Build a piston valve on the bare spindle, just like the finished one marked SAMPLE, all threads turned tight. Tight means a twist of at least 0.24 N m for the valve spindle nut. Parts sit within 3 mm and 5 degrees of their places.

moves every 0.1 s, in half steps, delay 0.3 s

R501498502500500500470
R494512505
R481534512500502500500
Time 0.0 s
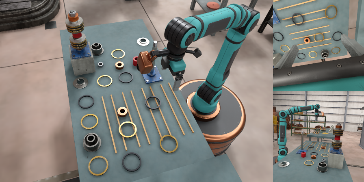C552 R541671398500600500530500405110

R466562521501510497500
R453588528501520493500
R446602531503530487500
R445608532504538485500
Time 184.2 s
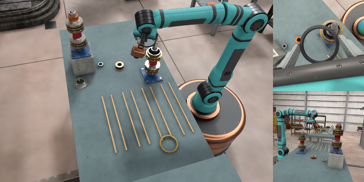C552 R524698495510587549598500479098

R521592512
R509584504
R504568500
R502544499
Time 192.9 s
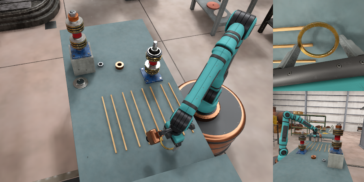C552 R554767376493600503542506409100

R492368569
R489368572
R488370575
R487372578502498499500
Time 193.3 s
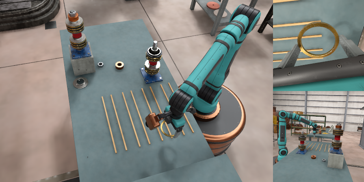C552 R553747385496600498542500409100

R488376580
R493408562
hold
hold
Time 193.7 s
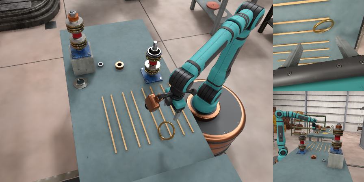C552 R551726397496600498542499409084

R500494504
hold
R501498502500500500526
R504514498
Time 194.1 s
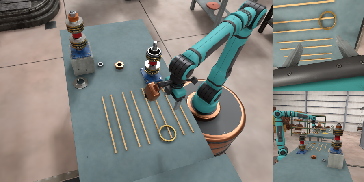C552 R550717403497600498543500410084

R506538490500498500500
R509572482500496500500
R512600474502492499500
R513622469501490497500
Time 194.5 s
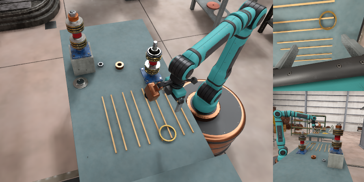C552 R550718403497600498543500410110

R514632466501488497500
R514634466501488497500
R515634468501488497500
R514624470501490497500
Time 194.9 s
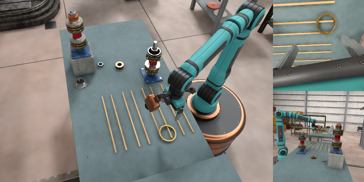C552 R552734398498600499546500411110

R513612473501492497500
R512592479499494498500
R509572482
R507550487
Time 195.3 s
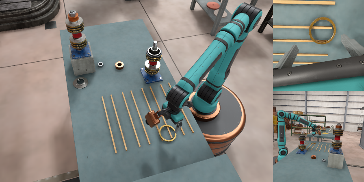C552 R554755393499600500552500415110

hold
hold
hold
hold
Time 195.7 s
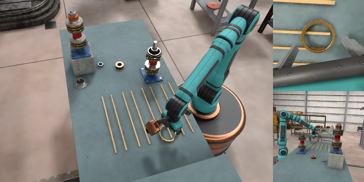C552 R555767390500600500554500416110

R499508503506498504500
R497518504513498507500
R496526504513498509500
R497530504510500506500
R499530503
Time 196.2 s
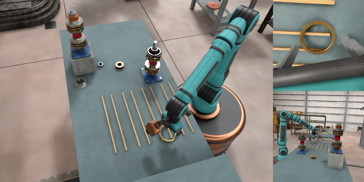C552 R555768390500600500554500416110

R501528502
R501520502501500502500
hold
hold
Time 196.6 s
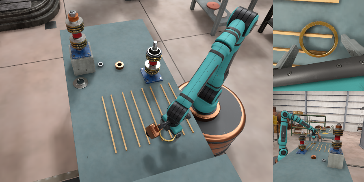C552 R554773390496600506554507416110

hold
hold
R501498502500500500474
hold
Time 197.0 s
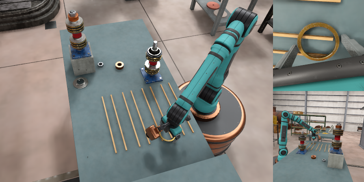C552 R554776390495600507554508416110

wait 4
R500484504499500498500
R501458506496500497500
R499424516494500496500
R497394530491500496500
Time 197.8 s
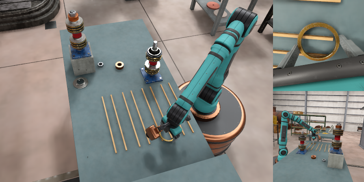C552 R554776390495600507554508416100

R494374546493500495500
R492366555492500493500
R491364563495500494500
R490364570
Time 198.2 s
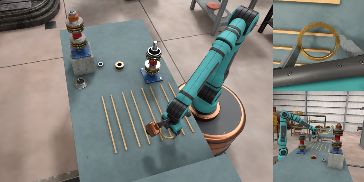C552 R554767392497600504554505416100

R488366575
R487368578501500497500
R487370580
R486372583503500496500
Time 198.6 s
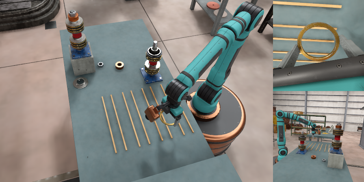C552 R552746401501600501554500416100

R487376589
R486380597504500498500
R483390605
R480400613504500498500
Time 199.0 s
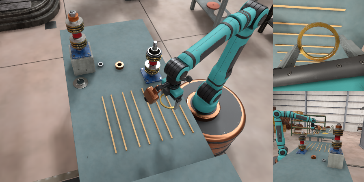C552 R550726413502600500554499416100

R478416623
R477436632504500498500
R477454641504500498500
R475474647
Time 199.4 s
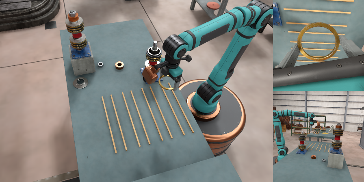C552 R548708429503600501554499416100

R474488649504500498500
R475494651504500498500
R475498651
R475498651504500498500
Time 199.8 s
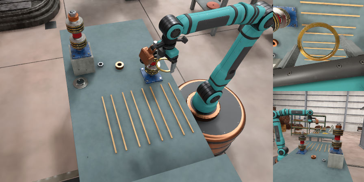C552 R544699450504600502554499416100

R473500652
R473500652
R475518638
R480546613
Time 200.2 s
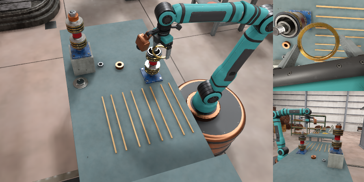C552 R540699474505600502554499416100

R487576578
R493594544
R499594521
R501584506502500499500
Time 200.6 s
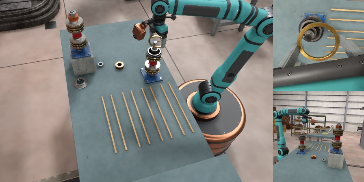C552 R536701496506600503554499416100

R503562501
hold
hold
hold
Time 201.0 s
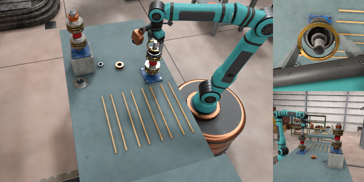C552 R535716501506600504554500416100

hold
hold
hold
hold
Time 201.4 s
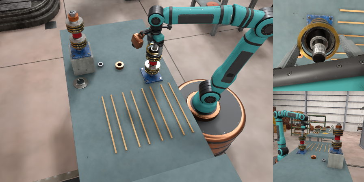C552 R535720501506600504554500416100

R502498499
R504498498
hold
hold
R502498499
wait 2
R502506499
R502512499499500498500
R502516499
R500514500
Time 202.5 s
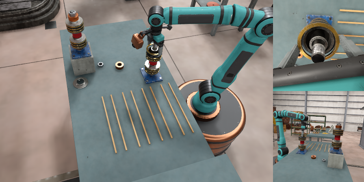C552 R536721501506600504554500416100

R500512500
R502510499
R503508501
hold
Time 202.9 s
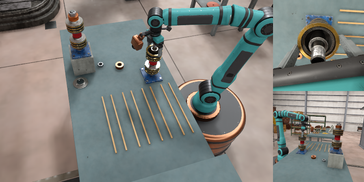C552 R535723501507600504554499416100

hold
hold
R502500499501500502511
hold
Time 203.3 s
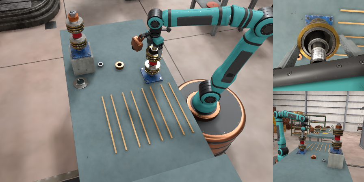C552 R535725501507600503554499416100

hold
hold
R500484500
R500458500
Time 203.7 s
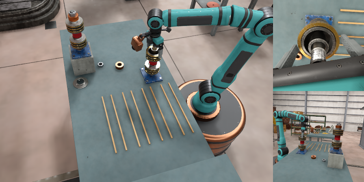C552 R535725501507600503554499416110

R497426499
R495396498
R479392493503500501500
R454410489503498501500
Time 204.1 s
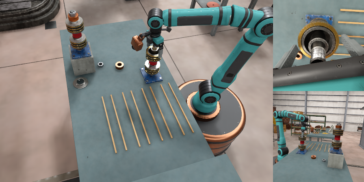C552 R535723501507600503554499416110

R427454483502496499500
R403504481501490497500
R388544478503484496500
R384568478504478496500
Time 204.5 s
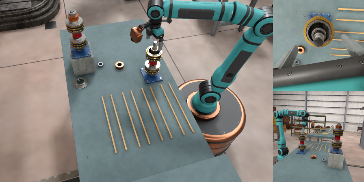C552 R532708500506600504554500416110

R384576478504476496500
R386578477504472496500
R384578478503472496500
R384576478504470498500
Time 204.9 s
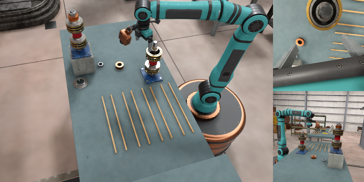C552 R516711497508600506560500420110

R381574477504470498500
R381572477505470497500
R378568476505472497500
R378568476505472497500
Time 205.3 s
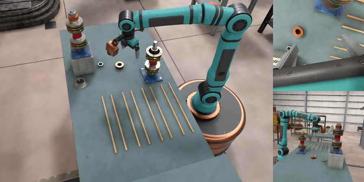C552 R497724494509599510572500430110

R377566474505470497500
R378566476505470497500
R378566476505470497500
R378566476506472499500
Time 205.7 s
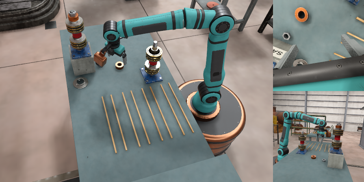C552 R477735490510599514582500443110

R377566477506470499500
R377566477506470499500
R377566477506472499500
R379566478506476499500
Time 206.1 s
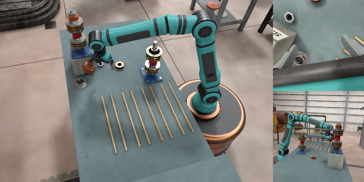C552 R457746487509598518590500457110

R387560476504480500500
R400554478504484500500
R415546482
R429538484
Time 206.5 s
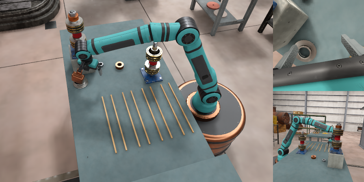C552 R437757483507597523596500471110

R449528487
R470514493501498502500
hold
hold
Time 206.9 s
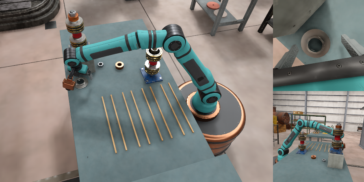C552 R422765480506597525598500478110

R502498499
hold
R504500498500500500470
R507506501
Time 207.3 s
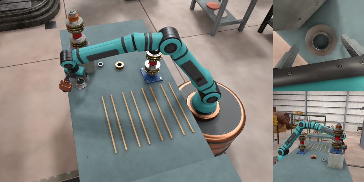C552 R418767480505597525598501479110

R510516502
R510522502
R507526501
R504526500
R503526501
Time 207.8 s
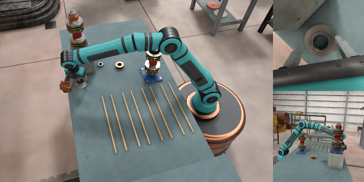C552 R419769480505597525598500479080

R503518501
hold
hold
hold
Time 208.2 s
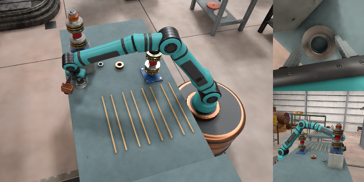C552 R420773480505597525598500479080

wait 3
R501496497
hold
hold
R504496498500500500461
hold
hold
R502496499
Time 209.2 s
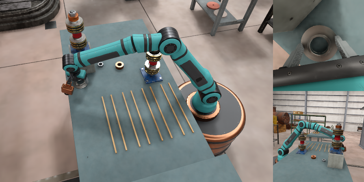C552 R419775480505597525598500479080

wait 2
R504482500
R507456501
R517422503
R532390506
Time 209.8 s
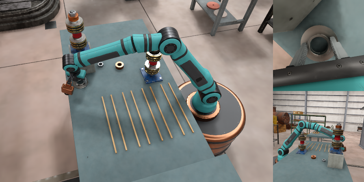C552 R420775480505597525598500479058

R548370507
R559360511499500498500
R565360510
R569360513
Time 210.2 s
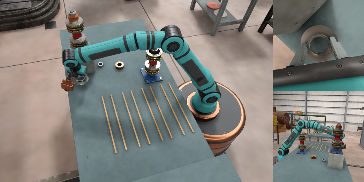C552 R422764481505597525598500479058

R572362513
R574362514
R576364513
R580366513
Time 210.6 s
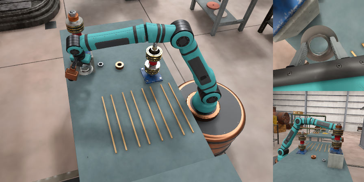C552 R432742482506597525598499479058

R583368514
R589372516
R596380517
R606388519
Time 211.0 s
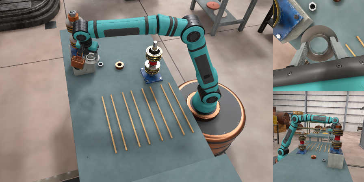C552 R444721485506597525598499479058

R616404522
R629426525
R639450527
R646472528
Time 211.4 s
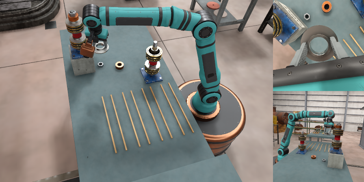C552 R459703488506597525598499479058

R648486529
R651496530
R650500528
R650502528
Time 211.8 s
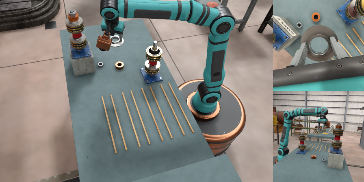C552 R481696492506597525598500479058

R648504529500502500500
R647506530
R639508527
R626506524
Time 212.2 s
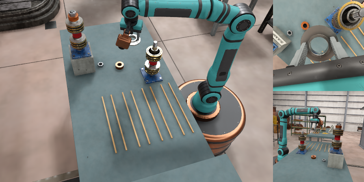C552 R504696496506597525598500479058

R608506520
R589504516
R564502513
R539500507
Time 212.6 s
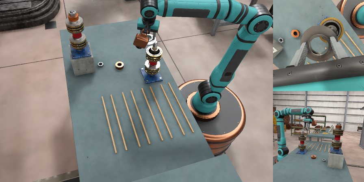C552 R526698501506597525598500478058

hold
hold
hold
hold
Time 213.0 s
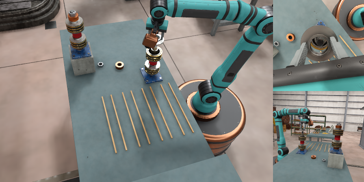C552 R536699502506597525598500478058

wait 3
R503496501
hold
hold
R502510499
R499524498501498502500
R499538498
R502548499
R502554499
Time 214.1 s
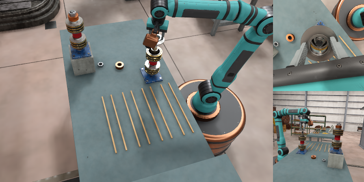C552 R536700503506597525598500478058

R503558501
R502556499
R503550501
R502540499
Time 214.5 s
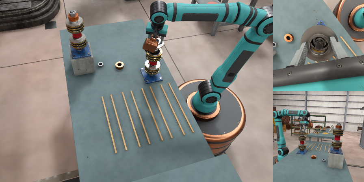C552 R536707502505597525598500479058

R503532501
R502524499
R502518499
R502510499
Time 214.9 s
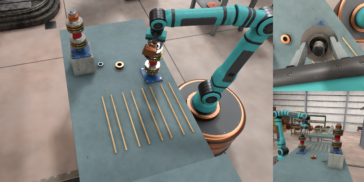C552 R536716502505597525598500479058

hold
hold
R503500501500500500522
hold
